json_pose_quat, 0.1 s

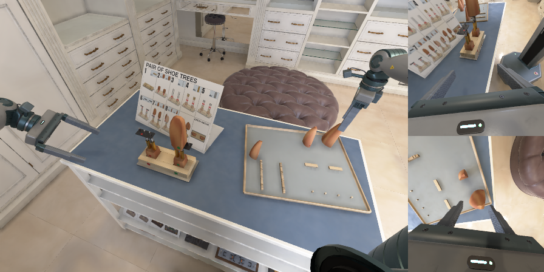R 502 -767 140, 0 1 -100, 54 -84 -1, 78. L 720 219 134, -24 -75 -62, -95 30 0, 128. Base. Head -19 46. Camera 132 -28 675, 65 -23 -72, -33 -95 0
{"right": {"position": [0.502, -0.767, 0.140], "rotation": [0.003, -0.960, -0.280, 0.000], "gripper": 0.078}, "left": {"position": [0.720, 0.219, 0.134], "rotation": [0.353, 0.531, -0.726, 0.257], "gripper": 0.128}, "base": [0.000, 0.000, 0.000], "head": [-0.333, 0.801]}

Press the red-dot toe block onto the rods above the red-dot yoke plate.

{"right": {"position": [0.504, -0.767, 0.110], "rotation": [0.003, -0.961, -0.278, 0.000]}, "left": {"rotation": [0.354, 0.531, -0.726, 0.258]}}
